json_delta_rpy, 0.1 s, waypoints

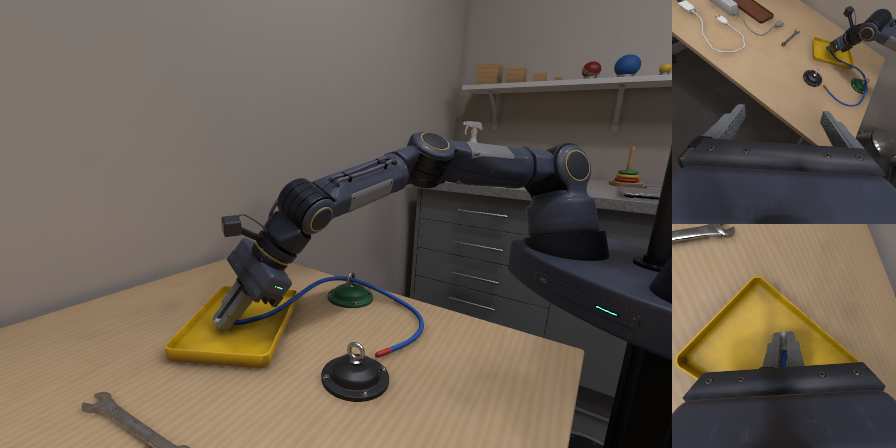R 805 -76 824, 58 -6 -81, 32 -90 30, 7. L 420 339 1024, 70 -35 -62, -33 -93 15, 110. Camera 790 493 1118, -27 -93 -24, -96 28 2

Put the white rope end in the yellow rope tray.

{"right": {"position": {"x": -0.1, "y": 0.5, "z": 0.3}, "rotation": {"roll": 0.2, "pitch": 0.0, "yaw": -0.2}, "grip": 0.19}, "left": {"position": {"x": -0.2, "y": -0.7, "z": 0.3}, "rotation": {"roll": 0.0, "pitch": -0.1, "yaw": 0.0}}}
